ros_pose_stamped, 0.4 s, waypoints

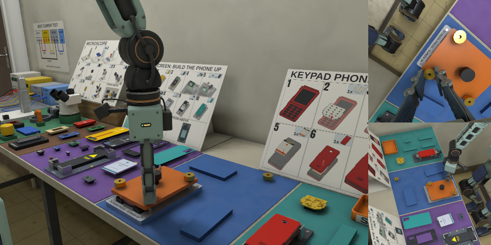R 376 -23 63, 0 1 -100, 61 79 0, 23. Base. Camera 11 -464 366, 71 65 -27, 67 -74 -3
pose: {position: {x: 0.3765, y: -0.0226, z: 0.0632}, orientation: {x: -0.323, y: -0.946, z: -0.003, w: 0.001}}
gripper: {position: 0.0231}
base: {forward: 0.0000, left: 0.0000, turn_left: 0.000}

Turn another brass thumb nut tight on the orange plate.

pose: {position: {x: 0.3765, y: -0.0225, z: 0.0633}, orientation: {x: -0.703, y: -0.711, z: -0.001, w: 0.001}}
gripper: {position: 0.0000}
base: {forward: -0.0001, left: 0.0000, turn_left: 0.000}
